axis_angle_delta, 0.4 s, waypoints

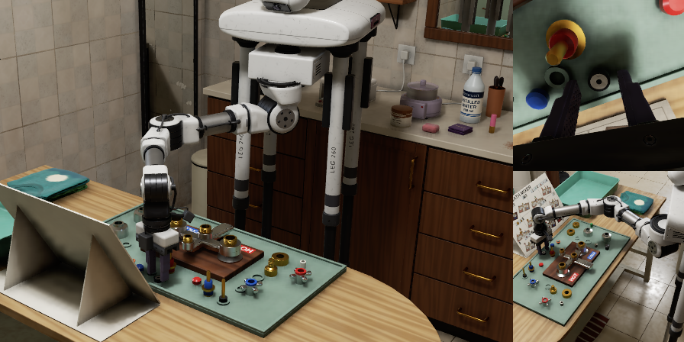R 847 -93 37, 1 1 -100, 41 91 1, 40. Base. Camera 2271 661 935, -88 -31 -36, -35 94 3

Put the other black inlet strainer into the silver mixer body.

position: 0.0 0.1 -0.7; rotation: -0.41 -0.17 0.90 0.1
base: 0.0 0.0 0.0
